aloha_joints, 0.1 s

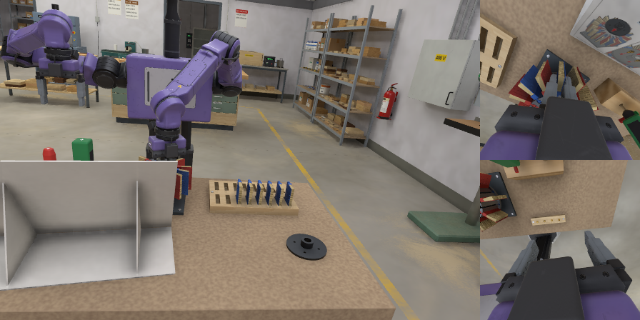R joints 147 80 58 125 -20 -132 94, 370 -318 289, 0 0 -100, 0 -100 0, 94. L joints 126 -12 29 71 -2 -67 76, 552 1 122, 0 0 -100, 33 -94 0, 15. Torso joints 781. Base. Camera 1401 19 515, -91 21 -36, 18 98 10
[2.196, -0.205, 0.505, 1.247, -0.031, -1.170, 1.319, 0.16, 2.573, 1.393, 1.009, 2.184, -0.347, -2.304, 1.633, 1.00, 0.781, 0.000, 0.000, 0.000]

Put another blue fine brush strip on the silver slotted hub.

[2.257, -0.189, 0.526, 1.246, 0.009, -1.244, 1.335, 0.16, 2.574, 1.394, 1.009, 2.185, -0.346, -2.304, 1.634, 1.00, 0.781, 0.000, 0.000, 0.000]
